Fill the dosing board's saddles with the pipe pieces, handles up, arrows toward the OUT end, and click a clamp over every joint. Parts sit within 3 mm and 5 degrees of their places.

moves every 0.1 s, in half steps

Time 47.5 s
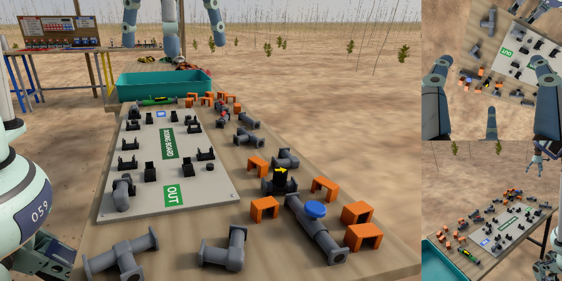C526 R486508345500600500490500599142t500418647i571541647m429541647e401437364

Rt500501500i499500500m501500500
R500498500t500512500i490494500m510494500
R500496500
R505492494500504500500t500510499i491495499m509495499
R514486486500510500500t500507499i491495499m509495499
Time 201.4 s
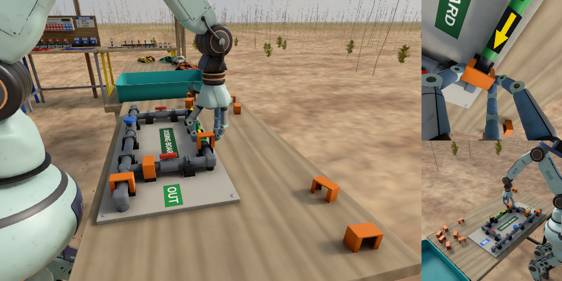C526 R500576411500600499597500523029t500444646i505504647m495504647e444449387

R500526500
R500532500
R500536500
R500536500
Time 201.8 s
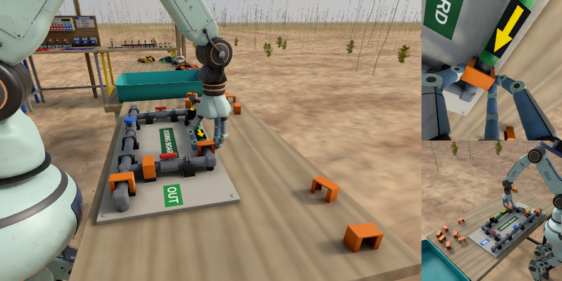C526 R500582411500600499597500523029t500444646i504504646m495504647e448452389

R500534500
R500534500
R500534500i459476451
R499522502
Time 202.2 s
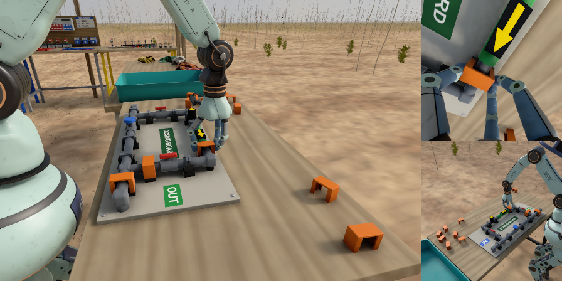C526 R500583411499600499597501523029t500443645i504503646m495503646e449454389

R497510500m541476451
R500508500
R500508500
hold
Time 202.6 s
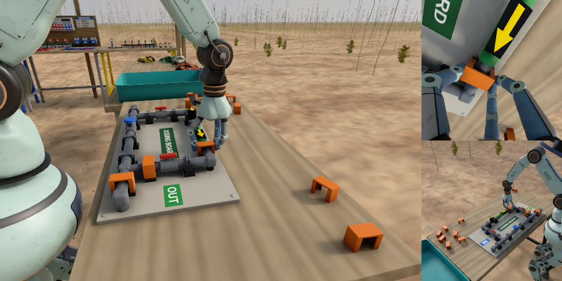C526 R500583411500600499597500523029t500443646i504503646m495503646e449453389

hold
Rt500502501i486491488m515491488
Rt500485500i504501501m496502500
Rt500484499
Rt500482498i503502501
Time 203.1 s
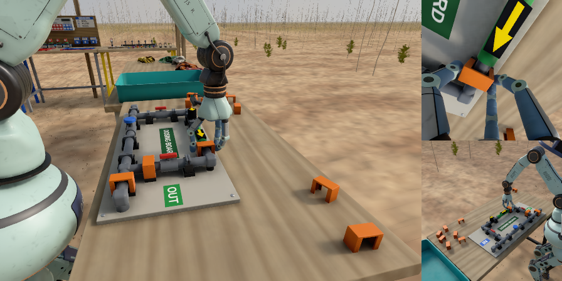C526 R501584411500600499597500523040t500432646i507504646m492504646e449453389

Rt500489499i502501500
Ri503501500
Rt500496501i504500500m499499501
Rt500498501i504499500m499498501
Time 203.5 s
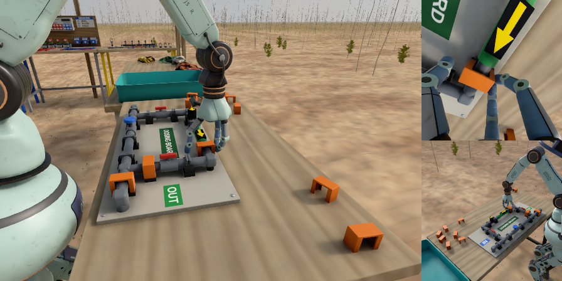C526 R500584411500600499597500523051t500420645i509506647m492506647e449453389

Rt500500501i501499500
Ri499498500m500497500
Ri496498500
Ri495498500m500498499
Ri494498500m500498498
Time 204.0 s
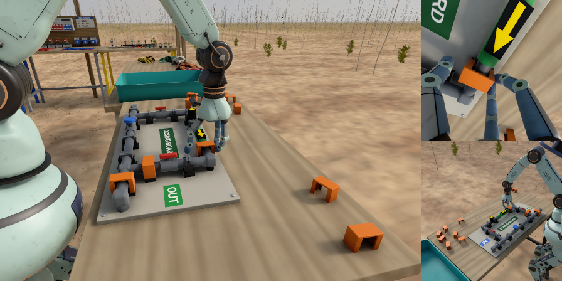C526 R500584411500600499597500523050t500420646i509505647m491504647e449453389

R502498501i495498499m500499497
R504492501i497498498m501499497
R503476500500502500500i500499497m501500498
R504460498i502500499m501501500
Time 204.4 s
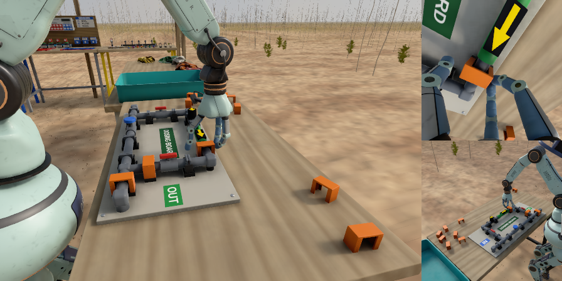C526 R501580411500600499597500522048t500420646i506504646m491504644e448452389

R517450488500508500500t500501500i503501500m501501501
R534448474500518500500m500501502
R554456459500530500500t500501501
R571464449500538500500i501501501
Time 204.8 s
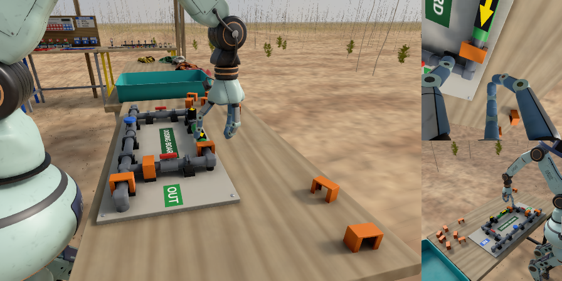C526 R510570404500600500600500506050t500421646i508504646m491505646e446450385

R581472443500542500500
R584480440500544500500
R584486440500544500500
R583490441500542500500
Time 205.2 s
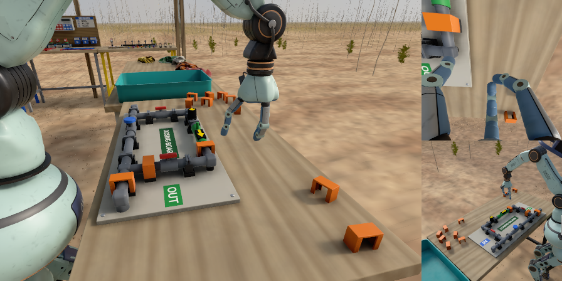C526 R526566393500600500597500477050t500421647i509505647m491505647e454455380

R585496441501544498500
R585500441500544497500
R584504440498544499500
R583506441500544500500
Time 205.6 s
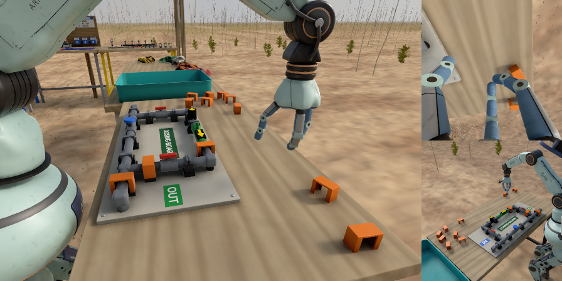C526 R546566378499600500582501443050t500421647i509505647m491505647e466465375

R583512441501542498500
R583518441500542497500
R577528444498540499500
R568534452500536500500
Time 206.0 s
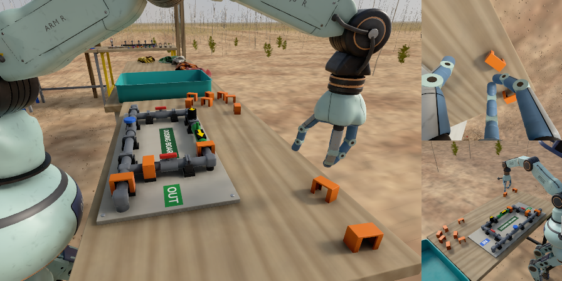C526 R562569367499600500563501423050t500421647i509505647m491505647e478482368

R549540466501526498500
R531542479500516497500
R514532493
R506524499
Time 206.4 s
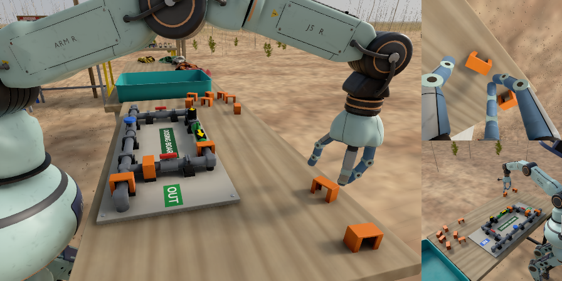C526 R569578362500600501552501415050t500421647i509505647m491505647e484495365

R502514501
hold
R500500500
hold
hold
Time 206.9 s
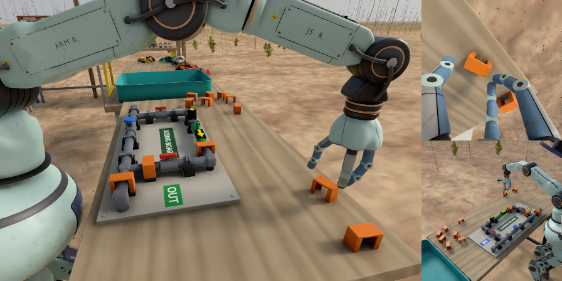C526 R569580362500600501552500415050t500421647i509505647m491505647e485496365

R502508501
R502518501
R502526501500498500500
R500530503
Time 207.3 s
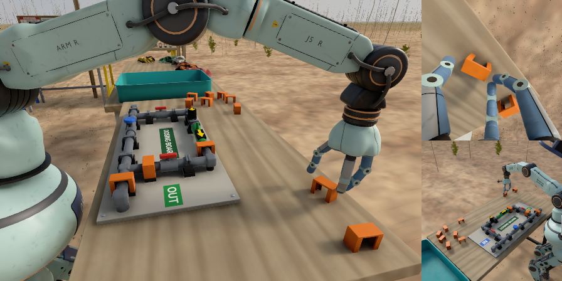C526 R569584362500600501553500415050t500421647i509505647m491505647e485498365

R498530506
R498522506
R497512503
hold
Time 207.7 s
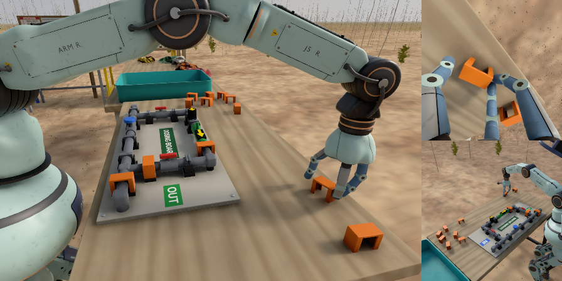C526 R569588363500600501553500415050t500421647i509505647m491505647e486499365

hold
hold
Rt500515500i495497500m504498500
hold
Rt500514499m504497500
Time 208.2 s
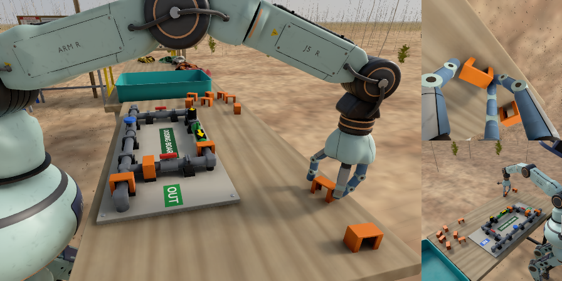C526 R569588363500600501553500415039t500433647i507504648m493504647e486499365

R500498500t500511499m504498499
R500496500t500510500m504499499
R500490500t500512500i488493493m511494493
R496474502t500528497i471483475m528484476
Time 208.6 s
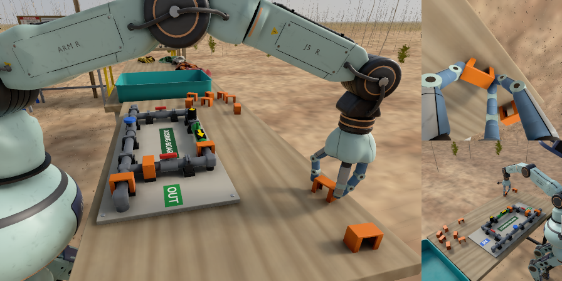C526 R569587363500600501553500415033t500441647i506504648m494504648e486499365

R490456502t500543490i459476454m539477456
R471436507500504500500t500547487i458475448m541476450
R446424512499506502500t500547487i458475449m541476451
R421424520499508502500
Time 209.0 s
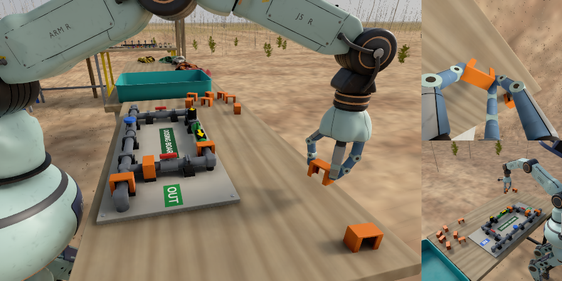C526 R565576364500600500551500414029t500444646i504504647m495504646e480484367

R401436525500510500500
R392450527502512501500
R385460529500514503500
R382470530500514503500
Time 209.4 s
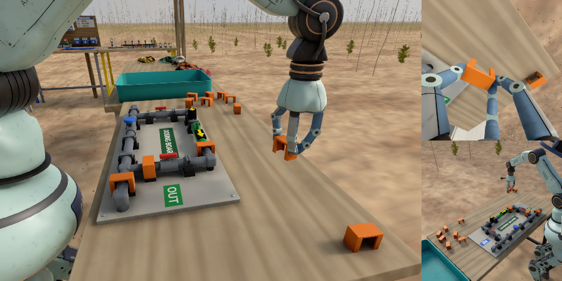C526 R540563370501600500543500410029t500444646i504504647m495504646e462460371

R382480530500512503500
R379488530500512503500
R379494530500514503500
R381502531502514501500
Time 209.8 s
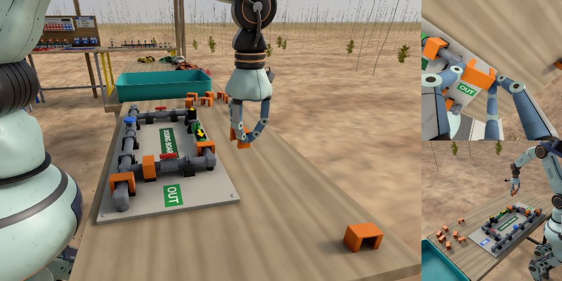C526 R514559377501600500534500406029t500444646i504504647m495504646e443446373

R381510531502514501500
R388522529500512503500
R399532525500510503500
R428540518500508503500
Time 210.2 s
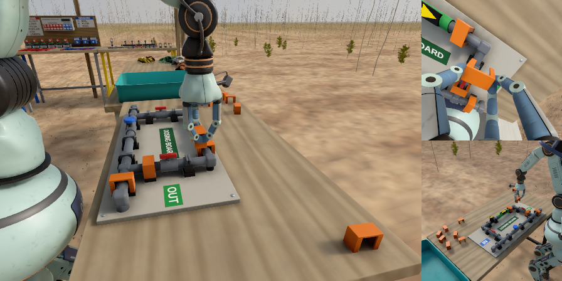C526 R490564383501600500525500403029t500444646i504504647m495504646e428439375

R458542510502506501500
R482536506
R496526502
R500514500
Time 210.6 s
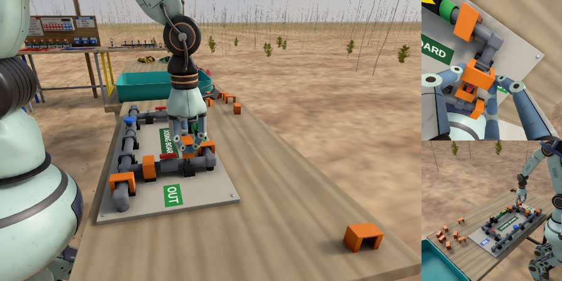C526 R484571385500600501523501403029t500444646i504504647m495504646e430440376

hold
hold
hold
hold
R500502500498500499500
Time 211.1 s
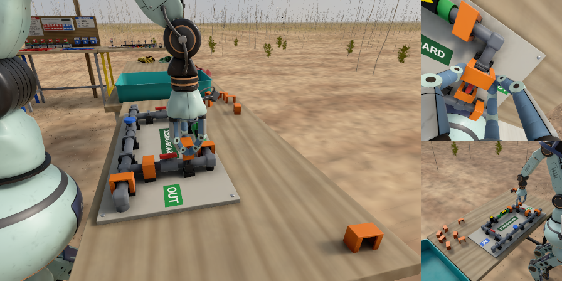C526 R484572385500600501523501403029t500444646i504504647m495504646e431440376

R500508503497502497500
R500514503498502496500
R499518502
R498522499498500499500
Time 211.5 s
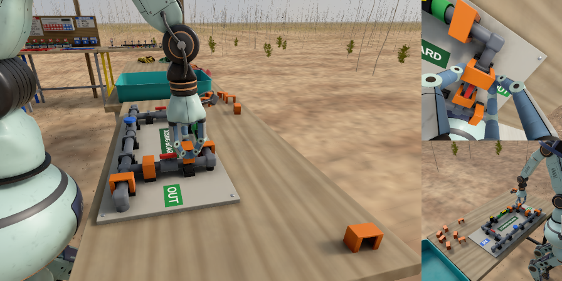C526 R484575385502600499522499402029t500444646i504504647m495504646e432441376

R498526499
R500532500
R502536501
R502538501
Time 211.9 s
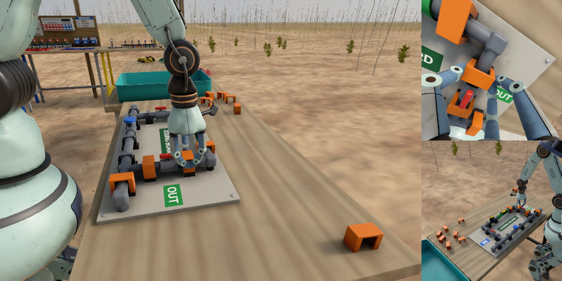C526 R484581385502600499522498402029t500444646i504504647m495504646e438444378

R500534500
R501534498
Rm541475452
R500520500
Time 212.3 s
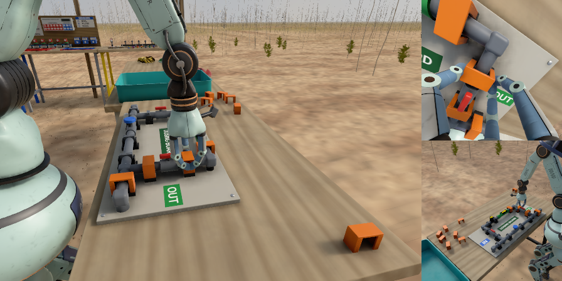C526 R484583385503600501522500402029t500444645i504504647m495504646e440444378

R500508500
R500506500
R500506500
hold
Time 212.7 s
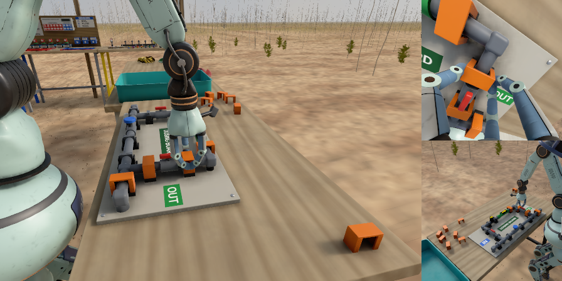C526 R484582385502600500522500402029t500444645i504504647m495504646e439444378

hold
Rt500501502i484489487m514490490
Rt500485500i504501500m496501501
Rt500483499
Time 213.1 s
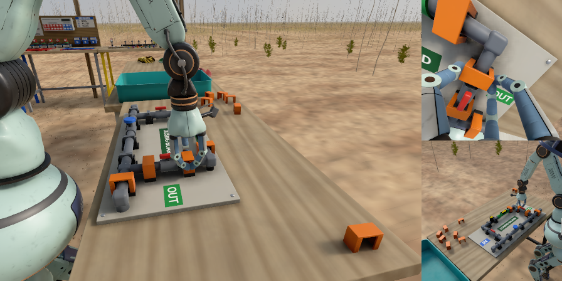C526 R484583384502600500522499402037t500436646i506504647m493504647e439444378

Rt500481497
Rt500489499i502500500
Rt500494501i503499500m498499499
Rt500497502i504498500
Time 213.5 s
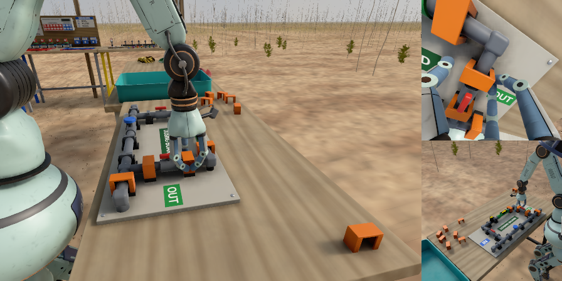C526 R484583385502600499522498402050t500421645i508506647m492506647e440445378

Rt500499501m497498499
Ri503497499m498497499
Rm498497500
Ri500497500m500496501
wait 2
R501498498
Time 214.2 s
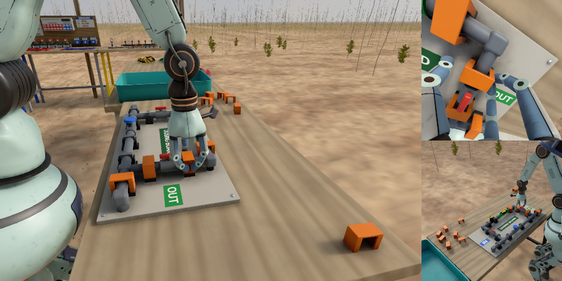C526 R484583385502600499522498402051t500420646i510505647m491504647e440445378

R501492496
R500474497
R501454498i498502500m502503499
R507446495500504500500m503505498
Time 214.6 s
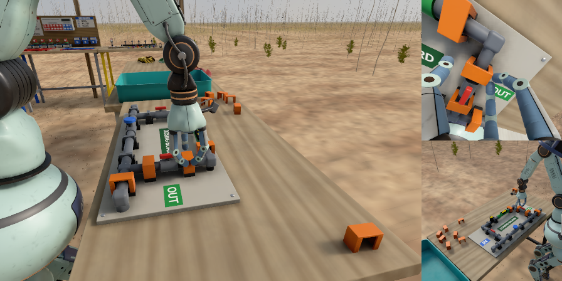C526 R484578384502600499522498402051t500420646i510503647m491503647e435442377

R517448488500512500500
R539454472502524501500t500501500m500501500
R561460457502538501500t500501501m499499501
R575470448502546501500m499498501
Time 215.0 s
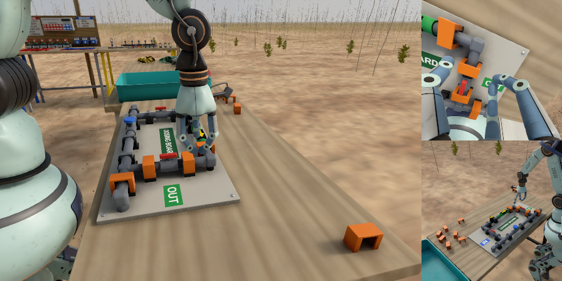C526 R490568380502600500509499400050t500421646i508505647m492507646e432440374

R583478444500550500500
R584484442500552500500
R585488441500552500500
R584494440500552500500
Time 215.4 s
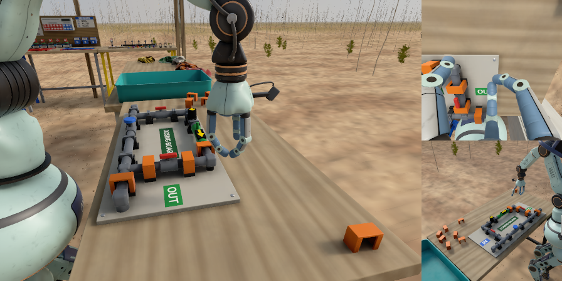C526 R508564367501600500471500404050t500421647i508505647m492505647e442445370

R585498441500552500500
R585502441500552500500
R584504442500552500500
R584506442500552497500
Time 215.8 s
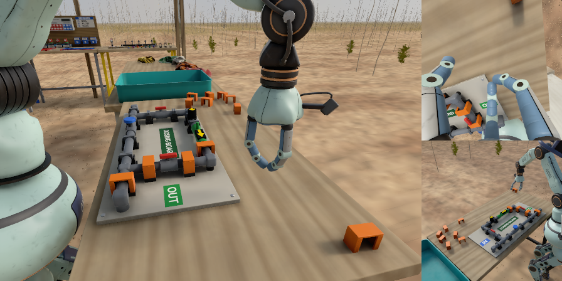C526 R529563353500600500432500426050t500421647i508505647m492505647e456454364

R584510442500552497500
R584516442500552500500
R583522441500552500500
R579532446500548500500
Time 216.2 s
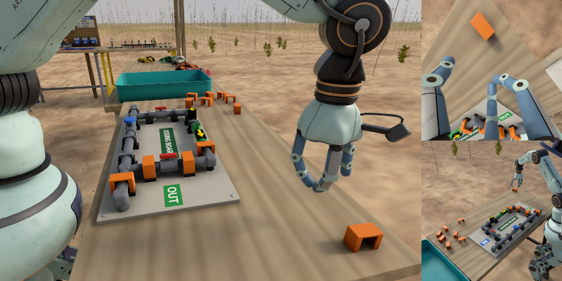C526 R545566341500600500411500454050t500421647i508505647m492505647e469469357

R571538452498542499500
R551544467498530499500
R529544480500518497500
R513536490500508497500
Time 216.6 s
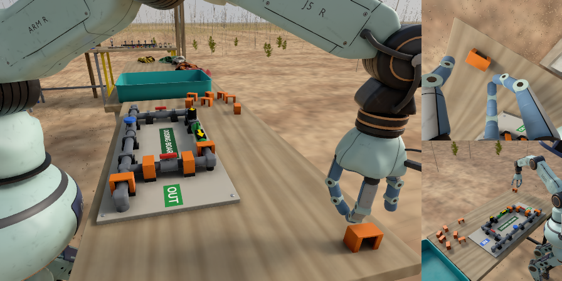C526 R558576332499600500402499482050t500421647i508505647m492505647e479484351

R504524498
R502514501
R500506500500500500500
R500502500
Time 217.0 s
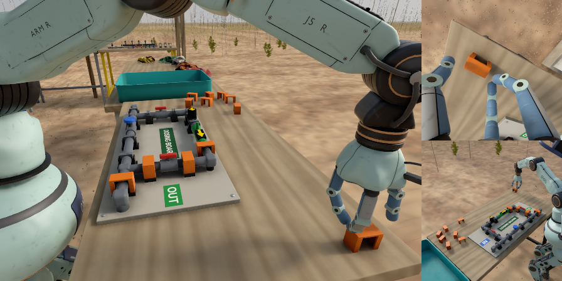C526 R559580331500600500402500483050t500421647i508505647m492505647e480486351

hold
hold
R499508502
R499518502500502500500
R500528500
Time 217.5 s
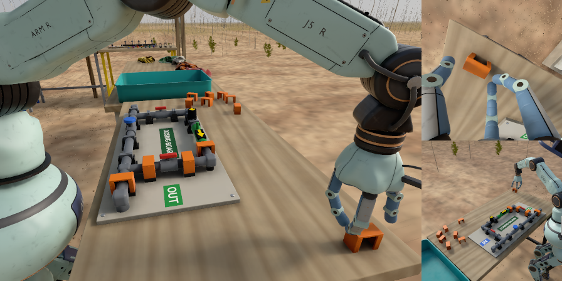C526 R559581332500600500401500483050t500421647i508505647m492505647e480487351

R503532500
R504530501499500502500
R506522502
R504512501
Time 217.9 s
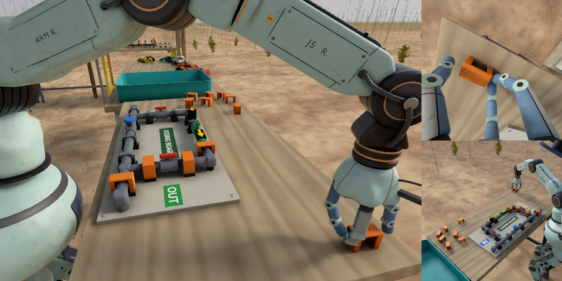C526 R559587332499600500401499484050t500421647i508505647m492505647e482491351

hold
hold
hold
Rt500516500i496497500m504497500
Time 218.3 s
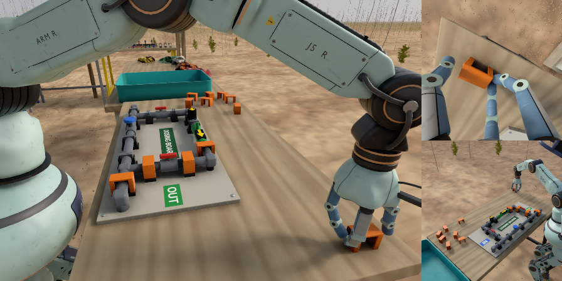C526 R560588332499600500401499484050t500421647i508505647m492505647e482492351

hold
Rt500515500i496497500m504497500
Rt500510499
R498496499t500510500
